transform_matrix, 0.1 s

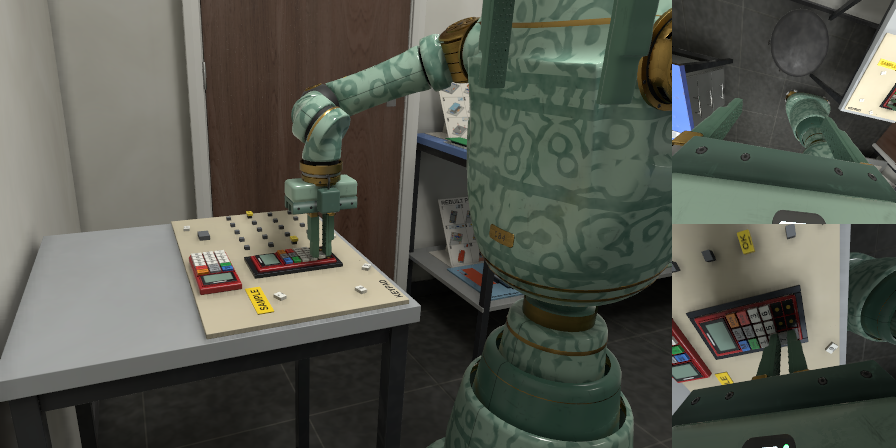R 423 -131 38, -1 0 -100, -100 1 1, 11. L 431 345 350, 0 0 -100, 0 -100 0, 110. Base. Camera 720 652 372, -36 -87 -33, -93 38 2
right matrix: -0.005 -1.000 -0.005 0.423 -1.000 0.005 -0.003 -0.131 0.003 0.005 -1.000 0.038; gripper: 0.011
left matrix: 1.000 0.001 -0.002 0.431 0.001 -1.000 -0.001 0.345 -0.002 0.001 -1.000 0.350; gripper: 0.110
base: 0.000 0.000 0.000

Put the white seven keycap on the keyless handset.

right matrix: -0.005 -1.000 0.002 0.423 -1.000 0.005 -0.003 -0.131 0.003 -0.002 -1.000 0.037; gripper: 0.026
left matrix: 1.000 0.001 -0.002 0.431 0.001 -1.000 -0.001 0.344 -0.002 0.001 -1.000 0.350
